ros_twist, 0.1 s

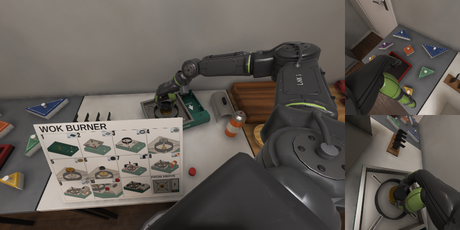R 489 -300 92, -5 3 -100, 71 71 -1, 29, tips 15 23 124, 24 68 125, 6 67 124, -10 43 56, -22 42 51. L 614 331 321, -4 -41 -91, -84 -48 25, 96, tips 15 12 123, 21 -106 124, 4 -106 125, -13 -107 122, -28 -104 102. Base. Head -36 51. Camera 85 -45 614, 51 -37 -78, -59 -81 0

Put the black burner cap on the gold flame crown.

right_twist: {linear: {x: 0.000, y: -0.002, z: -0.005}, angular: {x: -0.03, y: 0.03, z: -0.48}}
right_gripper: {position: 0.014}
right_thumb: {thumb_x: 0.005, thumb_y: 0.015, thumb_z: -0.010}
right_index: {index_x: -0.005, index_y: -0.010, index_z: -0.005}
right_middle: {middle_x: 0.000, middle_y: 0.000, middle_z: 0.000}
right_ring: {ring_x: 0.000, ring_y: 0.000, ring_z: 0.000}
right_little: {little_x: 0.000, little_y: 0.000, little_z: 0.000}
left_twist: {linear: {x: 0.000, y: 0.000, z: 0.000}, angular: {x: 0.00, y: 0.00, z: 0.00}}
left_gripper: {position: 0.096}
left_thumb: {thumb_x: 0.000, thumb_y: 0.000, thumb_z: 0.000}
left_index: {index_x: 0.000, index_y: 0.000, index_z: 0.000}
left_middle: {middle_x: 0.000, middle_y: 0.000, middle_z: 0.000}
left_ring: {ring_x: 0.000, ring_y: 0.000, ring_z: 0.000}
left_little: {little_x: 0.000, little_y: 0.000, little_z: 0.000}
cmd_vel: {linear: {x: 0.000, y: 0.000}, angular: {z: 0.00}}
head: {pan: 0.00, tilt: 0.00}
